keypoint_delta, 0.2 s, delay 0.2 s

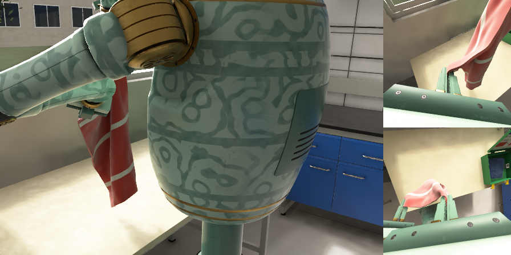R -237 96 1207, -1 93 36, 54 -30 79, 3. L -314 267 1078, -40 56 72, 91 30 27, 3. Base. Camera 684, 1 27 96, 100 -3 0

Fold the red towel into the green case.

R511501498494496510483497506 L491482490502507495510508501 B500500500
